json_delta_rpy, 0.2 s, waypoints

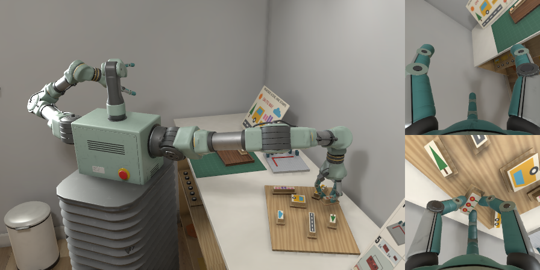R 207 -761 65, 0 0 -100, 83 55 0, 25, tips 0 -21 147, 17 11 146, -17 11 146. L 438 190 365, 77 -52 -37, -64 -64 -43, 142, tips 0 82 147, 71 -41 147, -71 -41 147. Base. Camera -1076 -716 846, 86 31 -40, 33 -94 -1

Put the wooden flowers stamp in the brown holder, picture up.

{"right": {"position": {"x": 0.0, "y": -0.2, "z": 1.7}, "rotation": {"roll": -0.4, "pitch": -0.5, "yaw": 0.5}, "grip": 0.07, "thumb": {"thumb_x": 0.0, "thumb_y": 3.5, "thumb_z": -1.1}, "index": {"index_x": -0.7, "index_y": -1.6, "index_z": -0.5}, "middle": {"middle_x": 0.9, "middle_y": -2.2, "middle_z": -0.6}}, "left": {"position": {"x": -0.2, "y": 0.0, "z": 0.1}, "rotation": {"roll": -0.1, "pitch": -0.1, "yaw": 0.0}}, "base": {"forward": 0.1, "left": 0.0, "turn_left": 0.0}}
